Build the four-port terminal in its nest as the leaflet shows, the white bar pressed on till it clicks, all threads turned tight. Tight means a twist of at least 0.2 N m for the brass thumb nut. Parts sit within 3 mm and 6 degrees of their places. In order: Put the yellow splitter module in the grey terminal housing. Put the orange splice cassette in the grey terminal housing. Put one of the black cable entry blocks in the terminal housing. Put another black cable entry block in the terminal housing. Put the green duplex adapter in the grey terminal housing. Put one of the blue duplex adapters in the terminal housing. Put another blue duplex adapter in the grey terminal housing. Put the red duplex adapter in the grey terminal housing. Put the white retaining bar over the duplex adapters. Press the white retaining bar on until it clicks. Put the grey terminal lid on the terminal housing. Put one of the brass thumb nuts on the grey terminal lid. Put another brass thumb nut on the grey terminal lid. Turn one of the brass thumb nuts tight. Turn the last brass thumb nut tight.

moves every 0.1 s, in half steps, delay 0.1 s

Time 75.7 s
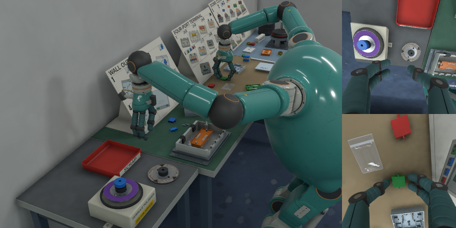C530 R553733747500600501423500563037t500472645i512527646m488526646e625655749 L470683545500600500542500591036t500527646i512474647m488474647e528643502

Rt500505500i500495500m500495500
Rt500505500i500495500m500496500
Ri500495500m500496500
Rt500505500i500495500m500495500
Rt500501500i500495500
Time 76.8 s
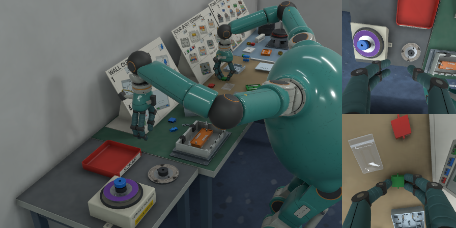C530 R553732747500600500423500563024t500477645i512519647m488518646e625655749 L470683545500600500542500591036t500527646i512474647m488474647e528643502

R498442500
R500424498
R495422476500498500500
R488434439
R482456408500496500500
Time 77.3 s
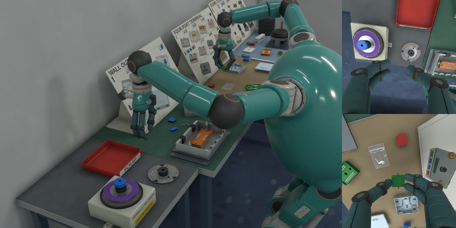C530 R552715743500600501422499563024t500477645i512519647m488518647e627651749 L470683545500600500542500591036t500527646i512474647m488474647e528643502

R477480386e457492497
R476496378500496500500
R478500376
R478502376498496498500
R476500374
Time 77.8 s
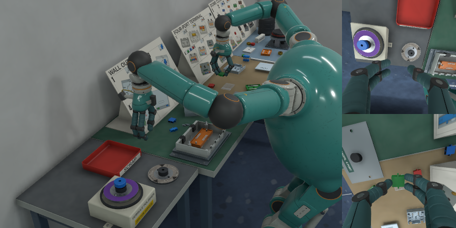C530 R547711711500600501420499560024t500477645i512519647m488518647e614650748 L470683545500600500542500591036t500527646i512474647m488474647e528643502

R476500374498496500500e404500472
R478500376498496500500e400494460
R478500376498496500500e397498451
R478500376498496500500e398500442
R476500376500496500500e398498430
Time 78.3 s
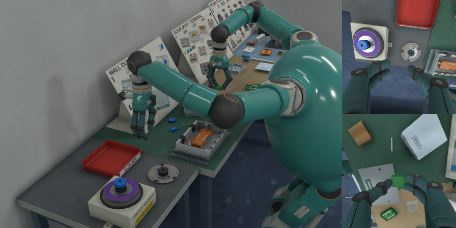C530 R540711673500600501418500557024t500477645i512519647m488518647e581650735 L470683545500600500542500591036t500527646i512474647m488474647e528643502

R476500376500496500500e403496420
R478500376498496500500e412496410
R478500376498496500500
R478500376498496502500
R478500376498496502500
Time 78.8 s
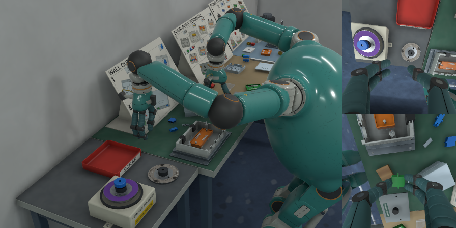C530 R534711642500600501416500554024t500477645i512519647m488518647e560650715 L470683545500600500542500591036t500527646i512474647m488474647e528643502

R478500376500496500500
R476500378500496500500
R476500378498496502500e471496385
R479500380498496502500e481496383
R480502388498496502500e490502388
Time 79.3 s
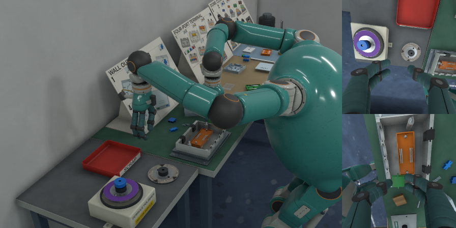C530 R527711608500600501414500551024t500477645i512519647m488518647e547650683 L470683545500600500542500591036t500527646i512474647m488474647e528643502

R481504400i500494498m500494498
R484512419498498502500
R488528439500496502500
R491538461
R495538480
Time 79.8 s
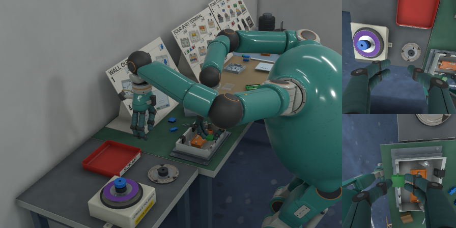C530 R523717584500600501412499548024t500477645i512519646m488518646e546654654 L470683545500600500542500591036t500527646i512474647m488474647e528643502

R497532494
R498520500
R500510500498500500500
R500504500
hold
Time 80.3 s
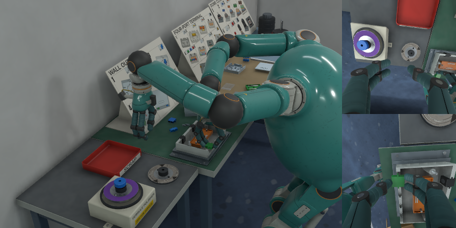C530 R523722584500600500412500548024t500477645i512519646m488518646e546657654 L470683545500600500542500591036t500527646i512474647m488474647e528643502

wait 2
R498504500500498500500
R496506499500494500500
R498506498
R500506500
R500506502
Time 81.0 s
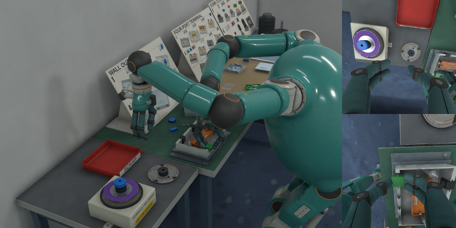C530 R522723583500600500411500546024t500477645i512519646m488518646e546658654 L470683545500600500542500591036t500527646i512474647m488474647e528643502

R500504502
R500506502
R500508500
R500510500
R500510500
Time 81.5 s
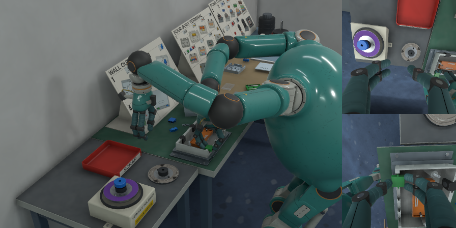C530 R523725584500600500411500546024t500477645i512519646m488518646e546659654 L470683545500600500542500591036t500527646i512474647m488474647e528643502

R500510500
R500508500
hold
hold
R500500500
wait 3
Rt500504499i500497499m500497499
Rt500501500i500499500m500499500
Rt500499500i500501500m500501500
Rt500497500i500503500m500503500
Rt500496500i500504500m500504500
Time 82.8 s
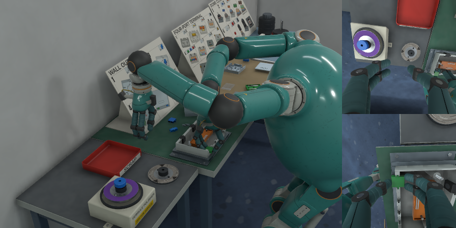C530 R523726584500600500411500546026t500476646i512520647m488519646e546660654 L470683545500600500542500591036t500527646i512474647m488474647e528643502

Rt500495500i500507500m500507500
Rt500497500m500507500
Rt500499500m500507500
Rm500507501
Rm500507501
R498494500m500507501
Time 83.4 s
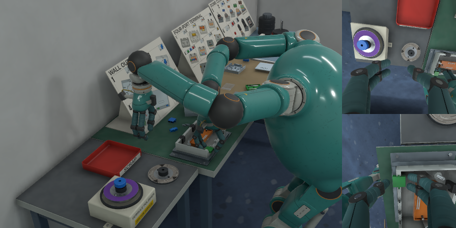C530 R523726584500600500411500546037t500472646i512527647m488524646e546660654 L470683545500600500542500591036t500527646i512474647m488474647e528643502

R498478500m500507501
R497458504500498500500m500506501
R495442511502492500500m500500501
R485440528502478500500m500497500
R471456556500460498500
